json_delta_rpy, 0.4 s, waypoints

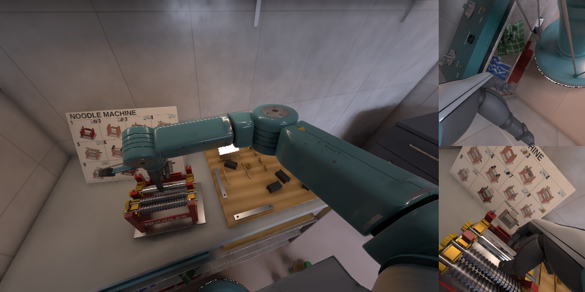R 462 74 941, -21 4 -98, 97 -11 -22, 38, tips 15 18 124, 21 68 125, 4 74 125. L 25 337 610, -38 27 -89, -88 21 43, 96, tips 15 12 123, 21 -106 124, 4 -106 125. Base. Head -17 43. Camera 150 -24 1360, 69 -22 -69, -30 -95 0

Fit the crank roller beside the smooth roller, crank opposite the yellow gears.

{"right": {"position": {"x": 21.5, "y": -58.7, "z": 44.7}, "rotation": {"roll": -0.4, "pitch": -1.6, "yaw": 0.9}, "grip": 0.36, "thumb": {"thumb_x": -0.1, "thumb_y": 2.9, "thumb_z": -0.1}, "index": {"index_x": 0.0, "index_y": 2.4, "index_z": 0.0}, "middle": {"middle_x": 0.0, "middle_y": -2.8, "middle_z": 0.0}}, "left": {"position": {"x": 0.1, "y": -0.2, "z": 0.2}, "thumb": {"thumb_x": 0.0, "thumb_y": -0.1, "thumb_z": 0.0}}}
